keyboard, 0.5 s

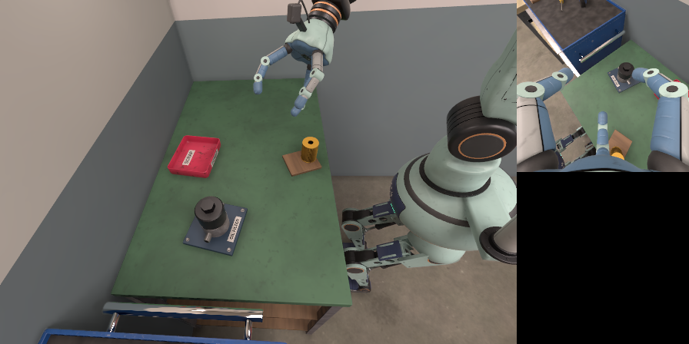R 35 291 412, -47 62 -63, -42 46 78, 96, tips 0 -56 147, 49 28 147, -49 28 147. Base. Camera 671, -5 78 62, 100 6 0

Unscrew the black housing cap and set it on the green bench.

> a80 f71 s33 i4 e13 l33
